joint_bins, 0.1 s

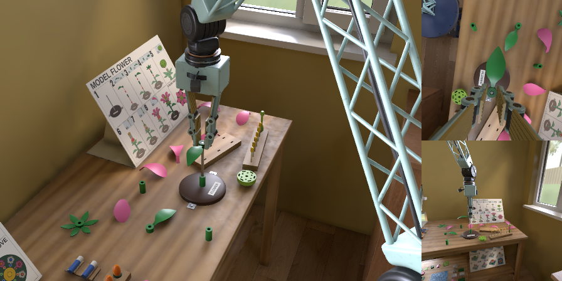R joints 37 31 106 0 42 -127, 613 -432 184, 0 0 -100, 100 2 0, 21. Torso joints 31. Base. Camera 181 591 943, 31 -77 -57, -93 -38 1

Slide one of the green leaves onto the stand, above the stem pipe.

128 130 129 128 126 128 16 128 128 128 128
